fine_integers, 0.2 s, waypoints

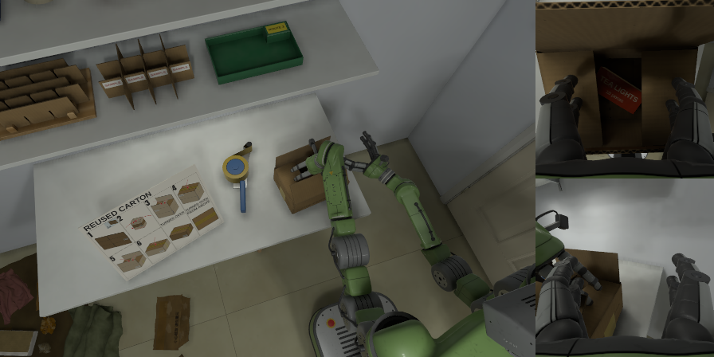R 710 -36 191, 89 46 -1, 46 -89 -1, 126, tips 19 -74 146, 18 74 146, -18 74 147, -18 -74 146. L 703 120 120, 29 2 -96, 8 -100 0, 126, tips 19 74 147, 18 -74 147, -18 -74 146, -18 74 146. Base. Camera 181 475 1335, 40 -13 -91, -29 -96 1
71025,-3575,19111,-19619,-4647,-19450,12610,1855,-7366,14619,1842,7428,14635,-1842,7409,14688,-1842,-7413,14648,70350,11998,11974,-30948,-1225,-4640,12610,1858,7393,14652,1842,-7395,14655,-1842,-7430,14611,-1842,7422,14592,0,0,0

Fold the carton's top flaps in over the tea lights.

71920,-3490,18169,-20008,-4840,-19191,12610,1890,-7420,14599,1842,7431,14631,-1842,7404,14692,-1842,-7067,14732,70847,13528,14282,-30872,-1761,-4611,12610,1807,7368,14662,1842,-7384,14661,-1842,-7289,14666,-1842,6976,14775,-5,-3,-2
